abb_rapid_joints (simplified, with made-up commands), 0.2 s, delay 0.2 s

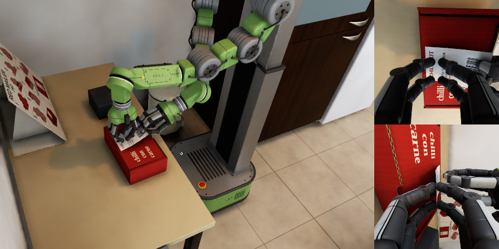R joints -58 10 31 47 -44 -68 96, 560 210 113, 91 3 -41, 41 1 91, 0, tips 18 -6 146, 18 6 146, -18 6 147, -18 -6 147. L joints 2 30 35 35 45 -125 44, 639 214 114, 0 -2 -100, -100 -4 0, 4, tips 18 10 146, 18 -10 147, -18 -10 146, -18 10 146. Torso joints 787. Base. Camera 943 1052 1062, -40 -59 -70, -87 47 11
T_ROB_R: MoveAbsJ [-58.1,9.9,30.8,47.1,-44.2,-68.4,95.8], v10, fine, tool0;
T_ROB_R: g_MoveTo 0.0;
T_ROB_R: Set_thumb [18.5,-5.8,145.7];
T_ROB_R: Set_index [18.4,6.5,145.9];
T_ROB_R: Set_middle [-18.4,6.2,146.5];
T_ROB_R: Set_ring [-18.4,-5.9,146.6];
T_ROB_L: MoveAbsJ [2.1,29.6,35.3,35.2,44.6,-124.7,44.1], v10, fine, tool0;
T_ROB_L: g_MoveTo 4.0;
T_ROB_L: Set_thumb [18.2,9.6,146.4];
T_ROB_L: Set_index [18.4,-10.4,146.6];
T_ROB_L: Set_middle [-18.4,-10.4,146.4];
T_ROB_L: Set_ring [-18.4,10.1,146.3];
Set_torso [787.2];
Set_base [0.0,0.0,0.0];

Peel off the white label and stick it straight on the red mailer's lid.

T_ROB_R: MoveAbsJ [-58.1,9.9,30.9,47.2,-44.2,-68.3,95.7], v10, fine, tool0;
T_ROB_R: Set_thumb [18.5,-0.6,143.6];
T_ROB_R: Set_index [18.4,-1.2,142.4];
T_ROB_R: Set_middle [-18.4,-3.7,141.9];
T_ROB_R: Set_ring [-18.4,5.0,141.8];
T_ROB_L: MoveAbsJ [2.1,29.6,32.1,35.7,41.9,-120.0,41.3], v80, fine, tool0;
T_ROB_L: g_MoveTo 4.1;
T_ROB_L: Set_index [18.4,-10.9,146.6];
T_ROB_L: Set_middle [-18.4,-10.3,146.4];
T_ROB_L: Set_ring [-18.4,10.5,146.8];
